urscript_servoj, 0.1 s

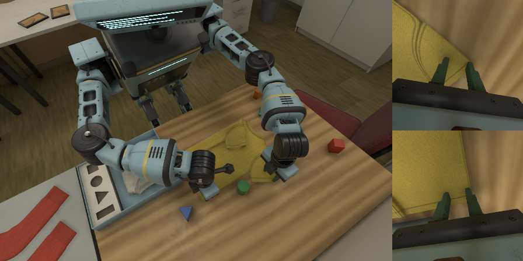R joints 127 20 -95 72 92 -86 -37, 624 -116 764, 0 0 -100, 100 -2 0, 31. L joints 127 5 -98 35 97 -86 -60, 703 122 765, 0 0 -100, 100 0 0, 36. Torso joints 253. Base. Camera 813 -212 1456, -51 24 -83, 52 85 -6
servoj([2.2194, 0.3515, -1.6497, 1.2581, 1.6091, -1.5074, -0.6489]) # right
rq_move(182) # right
servoj([2.2199, 0.0845, -1.7124, 0.6172, 1.6921, -1.5043, -1.0391]) # left
rq_move(172) # left
set_torso([0.253])
set_base([0.000, 0.000, 0.0000])

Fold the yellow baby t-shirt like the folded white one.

servoj([2.2132, 0.3488, -1.6515, 1.2507, 1.6050, -1.5016, -0.6532]) # right
rq_move(181) # right
servoj([2.2125, 0.0761, -1.7128, 0.5996, 1.6907, -1.5027, -1.0483]) # left
